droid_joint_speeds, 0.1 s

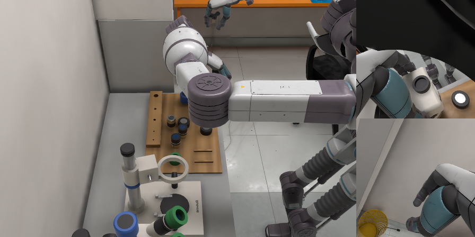R joints 125 121 -106 130 -118 48 -152, 442 -600 1053, 18 -3 -98, 97 -17 18, 15, tips 22 33 154, 23 83 155, 9 55 93. L joints 107 -1 -96 84 122 -97 -92, 490 -203 1007, 1 17 -98, 100 -2 1, 93, tips 23 -2 154, 34 -116 154, 9 -116 154. Torso joints 498. Base. Camera 618 868 1893, 0 -71 -70, -100 1 0

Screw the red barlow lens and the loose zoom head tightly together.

[-0.01, 0.00, -0.02, -0.01, -0.01, -0.01, 0.00, 0.87, 0.000, 0.000, 0.000, 0.000, 0.000, 0.000, 0.000, 0.000, 0.000, -0.05, 0.46, 0.03, 0.37, 0.00, 1.05, 1.42, 0.34, 0.000, 0.000, 0.000, 0.000, 0.000, 0.000, 0.000, 0.000, 0.000, 0.005, 0.000, 0.000, 0.00]
